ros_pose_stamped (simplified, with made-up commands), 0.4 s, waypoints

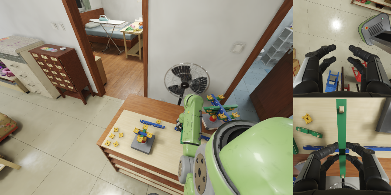R 374 -428 995, -1 0 -100, 64 77 -1, 12, tips 18 -14 146, 18 15 146, -18 14 146, -18 -14 146. L 328 498 1045, 0 0 -100, -55 -84 0, 31, tips 18 24 146, 18 -23 146, -18 -24 147, -18 24 146. Base. Head -25 45. Camera 106 -34 1688, 64 -30 -70, -42 -91 0
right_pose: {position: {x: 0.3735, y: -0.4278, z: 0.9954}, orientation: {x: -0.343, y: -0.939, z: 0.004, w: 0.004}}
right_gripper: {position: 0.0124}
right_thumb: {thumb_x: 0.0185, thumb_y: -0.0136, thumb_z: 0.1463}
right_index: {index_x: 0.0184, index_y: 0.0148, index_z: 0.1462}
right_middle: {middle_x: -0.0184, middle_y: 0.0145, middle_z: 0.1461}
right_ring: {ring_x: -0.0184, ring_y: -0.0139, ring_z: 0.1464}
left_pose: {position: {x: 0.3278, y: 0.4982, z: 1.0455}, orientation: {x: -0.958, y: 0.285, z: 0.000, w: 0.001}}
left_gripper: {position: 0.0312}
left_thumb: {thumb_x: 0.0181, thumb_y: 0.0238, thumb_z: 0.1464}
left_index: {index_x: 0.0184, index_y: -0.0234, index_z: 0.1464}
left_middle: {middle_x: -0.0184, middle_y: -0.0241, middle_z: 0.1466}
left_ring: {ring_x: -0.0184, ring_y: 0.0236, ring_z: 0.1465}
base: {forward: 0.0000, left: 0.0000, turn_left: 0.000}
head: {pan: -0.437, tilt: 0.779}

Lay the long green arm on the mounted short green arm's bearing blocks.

right_pose: {position: {x: 0.4442, y: -0.2929, z: 1.0210}, orientation: {x: -0.365, y: -0.931, z: 0.001, w: 0.002}}
right_gripper: {position: 0.0002}
right_thumb: {thumb_x: 0.0185, thumb_y: -0.0002, thumb_z: 0.1404}
right_index: {index_x: 0.0184, index_y: -0.0051, index_z: 0.1380}
right_middle: {middle_x: -0.0184, middle_y: -0.0040, middle_z: 0.1376}
right_ring: {ring_x: -0.0184, ring_y: 0.0056, ring_z: 0.1375}
left_pose: {position: {x: 0.3277, y: 0.4984, z: 1.0453}, orientation: {x: -0.958, y: 0.285, z: 0.000, w: 0.001}}
left_gripper: {position: 0.0318}
left_thumb: {thumb_x: 0.0181, thumb_y: 0.0238, thumb_z: 0.1465}
left_index: {index_x: 0.0184, index_y: -0.0235, index_z: 0.1463}
left_middle: {middle_x: -0.0184, middle_y: -0.0242, middle_z: 0.1465}
left_ring: {ring_x: -0.0184, ring_y: 0.0233, ring_z: 0.1464}
base: {forward: 0.0000, left: -0.0001, turn_left: 0.000}
head: {pan: -0.436, tilt: 0.779}
